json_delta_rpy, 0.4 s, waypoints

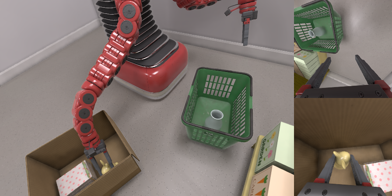R 327 -712 117, 47 -26 -84, -46 -89 1, 44. L 560 152 350, 32 -28 -90, -22 91 -36, 80. Camera 655 -677 795, -49 44 -75, 77 62 -14

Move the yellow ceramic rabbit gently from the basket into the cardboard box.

{"right": {"position": {"x": 0.3, "y": 1.9, "z": -24.7}, "rotation": {"roll": -0.2, "pitch": 0.3, "yaw": -0.2}, "grip": 0.42}, "left": {"position": {"x": 0.0, "y": 0.1, "z": -0.1}, "rotation": {"roll": -0.1, "pitch": 0.0, "yaw": 0.0}}}
